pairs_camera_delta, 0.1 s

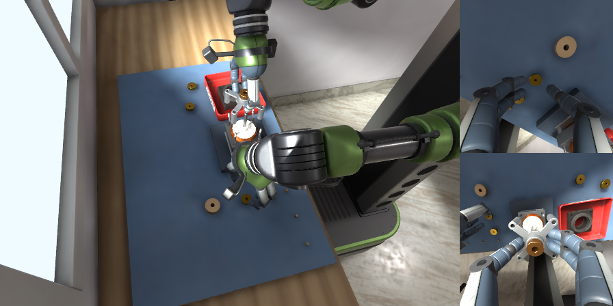R 31 -120 611, -5 53 85, -24 -83 50, 37, tips 0 -27 145, 12 27 146, -12 26 146. L 39 84 630, -4 53 84, -74 -58 33, 31, tips 0 25 146, 12 -24 147, -12 -24 147. Base. Camera 637, 4 -54 -84

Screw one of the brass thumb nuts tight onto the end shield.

R: position x=+6 y=+6 z=-3 rotation rx=-0.3 ry=+0.0 rz=-0.1 grip=-15 thumb thumb_x=+0 thumb_y=+9 thumb_z=-2 index index_x=+0 index_y=-8 index_z=-2 middle middle_x=+0 middle_y=-8 middle_z=-2 | L: position x=+0 y=+4 z=+8 rotation rx=-0.3 ry=-0.8 rz=-0.8 grip=-1 thumb thumb_x=+0 thumb_y=+0 thumb_z=+0 index index_x=+0 index_y=+1 index_z=-1 middle middle_x=+0 middle_y=+0 middle_z=+0 | base forward=+0 left=+0 turn_left=+0.0
